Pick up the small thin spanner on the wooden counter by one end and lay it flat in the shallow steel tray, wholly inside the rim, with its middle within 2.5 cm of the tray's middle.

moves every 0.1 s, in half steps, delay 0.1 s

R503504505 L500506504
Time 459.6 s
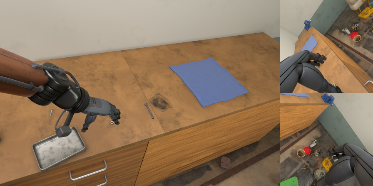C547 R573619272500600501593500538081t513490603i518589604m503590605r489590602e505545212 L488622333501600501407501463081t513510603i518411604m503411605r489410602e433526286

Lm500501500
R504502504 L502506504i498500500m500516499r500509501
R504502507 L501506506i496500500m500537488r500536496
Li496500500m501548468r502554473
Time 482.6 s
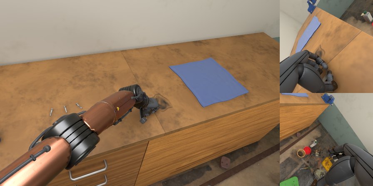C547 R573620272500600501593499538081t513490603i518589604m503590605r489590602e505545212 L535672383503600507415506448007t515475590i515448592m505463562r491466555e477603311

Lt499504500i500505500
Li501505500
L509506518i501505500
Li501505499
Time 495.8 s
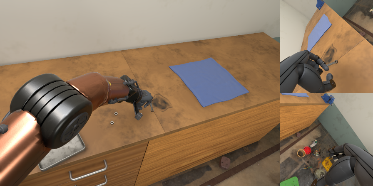C547 R573620272500600501593500538081t513490603i518589604m503590605r489590602e505545212 L526654378500599513419508441009t514476591i515446591m505464562r491466555e476572308

L540514527520526508500t500502499
L541514529520526508500
L539514530520526508500
L539514530519526506500
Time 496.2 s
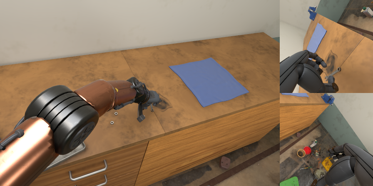C547 R573620272500600501593499538081t513490603i518589604m503590605r489590602e505545212 L534656382498596528409509461015t514480591i514441592m505464562r491466555e478581309

L539514530519526506500
L539514530520526508500
L540514531520526508500
L538514532519522506500
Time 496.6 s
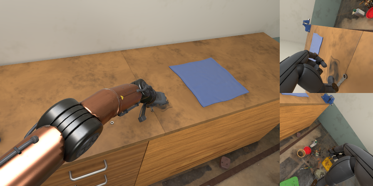C547 R573620272500600501593499538081t513490603i518589604m503590605r489590602e505545212 L541658386499591542402507481015t514480590i514441592m505464562r491466555e480592310

L527510527511512504500
L515506522503504501500
hold
hold
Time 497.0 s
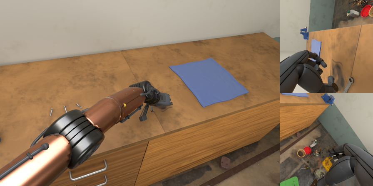C547 R573620272500600501593499538081t513490603i518589604m503590605r489590602e505545212 L544659387500588548401506490015t514480590i514441592m505464562r491466555e479597310

L499518521
L488534521499500498500
L486540521
L488542521
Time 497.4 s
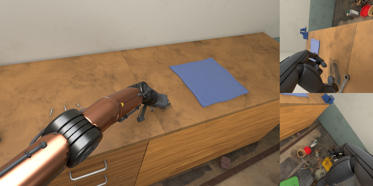C547 R573620272500600501593499538081t513490603i518589604m503590605r489590602e505545212 L541663388501588547401507490015t514480590i514441592m505464562r491466555e477598311

L496540520
L504536521
L508530521
L508526521
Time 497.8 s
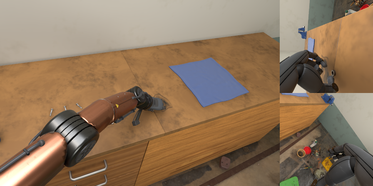C547 R573620272500600501593499538081t513490603i518589604m503590605r489590602e505545212 L539670388501588547401506490015t514480590i514441592m505464562r491466555e476603312

L510518520
hold
L510512520t501501501
hold
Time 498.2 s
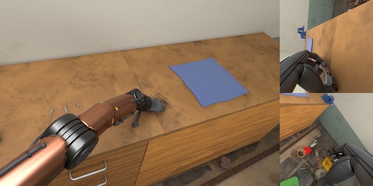C547 R573620272500600501593499538081t513490603i518589604m503590605r489590602e505545212 L539671388501588548401507490015t513479590i514441592m505464562r491466555e476603312

Lt502502501
Lt502496501i500505500
L510510524
L509510527i500505500
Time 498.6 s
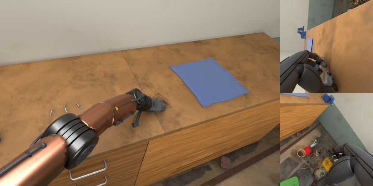C547 R573620272500600501593499538081t513490603i518589604m503590605r489590602e505545212 L539671388501588548401506490011t514478590i514444592m505464562r491466555e476604312

Li501505500
Li501505500
Lt500499500i500505500
Lt500503500i500505500
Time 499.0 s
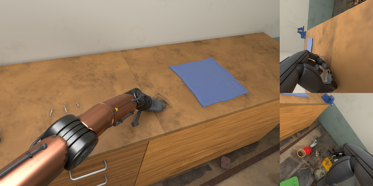C547 R573620272500600501593499538081t513490603i518589604m503590605r489590602e505545212 L538671389501588548401507490006t514475590i515450592m505464562r491466555e476605312

Li500505500
Li501505500
Li501505500
L509512522i500503500
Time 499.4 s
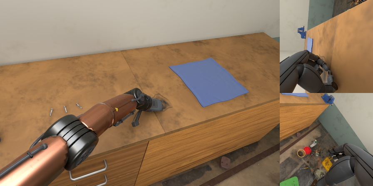C547 R573620272500600501593499538081t513490603i518589604m503590605r489590602e505545212 L539671389501588548401507490007t514478590i516454592m505464562r491466555e476605312

Lt500497499i500503498m500500499
Lt501494498i501505496m500500497r500500498
Lt501492498i502506496
Lt501493498i501506497m500500497r500500498
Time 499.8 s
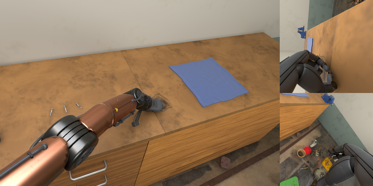C547 R573620272500600501593499538081t513490603i518589604m503590605r489590602e505545212 L538671389501588548401507490003t515475590i516455591m506463560r491466554e476605312

Lt501493498i501508496m500500497r500500498
Lr500500498
L511512522m500500497r500500498
hold
Lm500500497r500500498
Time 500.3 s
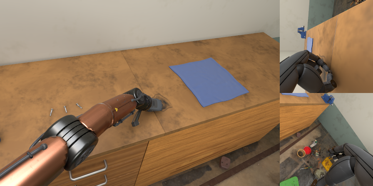C547 R573620272500600501593499538081t513490603i518589604m503590605r489590602e505545212 L538671389501588548401507490003t514474590i516455592m506463556r491466551e476605312

hold
hold
L509508518496496500500m500499498r500499498
L508506516493492499500
L508506512490488498500t501495497r500499498
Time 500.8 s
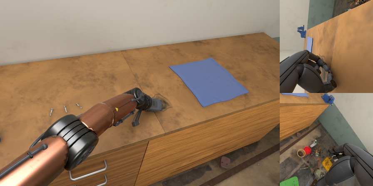C547 R573620272500600501593500538081t513490603i518589604m503590605r489590602e505545212 L538671389500589545401507487003t514474591i516455592m506463553r491465548e476604312

L506506508486486498500t500496497i501507496
L507504505483484497500t500499499i501504498r500499499
L504504504482480495500m500500501r500499500
L503504501479478495500r500500501
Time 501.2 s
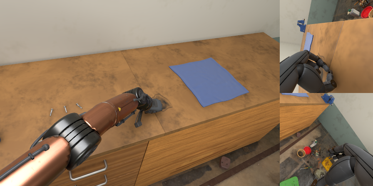C547 R573620272500600501593499538081t513490603i518589604m503590605r489590602e505545212 L537671385498594534403507475003t514474591i516455592m506462553r491464547e478601311

L504504498479478493500m500500502e511436495
L504504498480478492500
L504506498481480494500
L504504500484482495500
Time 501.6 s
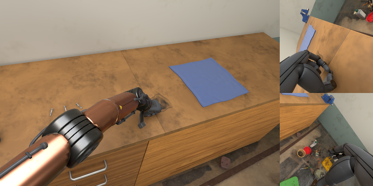C547 R573620272500600501593499538081t513490603i518589604m503590605r489590602e505545212 L537671381499598519409507459003t514474590i516455592m506462555r491464548e479596310

L504504503488484493500
L503506505490488494500
L504506507491490495500
hold
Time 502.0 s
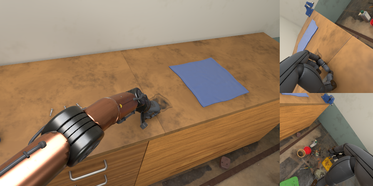C547 R573620272500600501593499538081t513490603i518589604m503590605r489590602e505545212 L536671379501599511414507450003t514474590i516455592m506462555r491464548e480593310

hold
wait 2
L506506513
hold
L506506513
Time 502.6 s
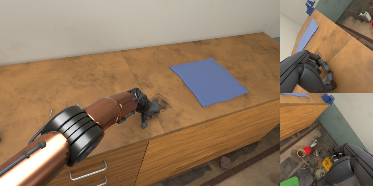C547 R573620272500600501593499538081t513490603i518589604m503590605r489590602e505545212 L536671378502599510414507449003t514474590i516455592m506462555r491464548e480593310

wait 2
Li500503499
Li500501500
Lt500501500i500499500
Lt500504500i500497500
Lt500506501i500494500
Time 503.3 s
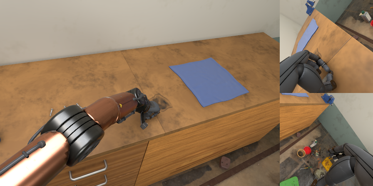C547 R573620272500600501593499538081t513490603i518589604m503590605r489590602e505545212 L536671378502599510414507449005t514475590i516454592m506462555r491464548e480593310

L507504514t499509501i498486500m500501503r500501503
Lt500503500i498489500m500500505r500501504
Lm500500505r500501505
Lm500500505r500501504
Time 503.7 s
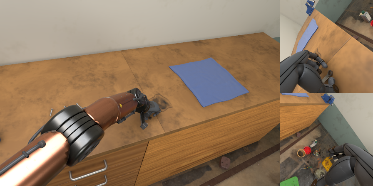C547 R573620272500600501593499538081t513490603i518589604m503590605r489590602e505545212 L536671378502599510414507449017t514481591i514442592m506463559r491466552e480593310

Lr500501503
hold
Lr500500501
hold
L507502514
hold
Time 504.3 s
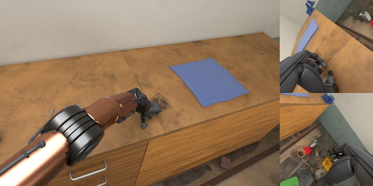C547 R573620272500600501593499538081t513490603i518589604m503590605r489590602e505545212 L536671378502599510414507449016t514481591i514441592m506463562r491466555e480593310

hold
hold
L504506513500506500500
L504506512501514502500
L502504513499518503500
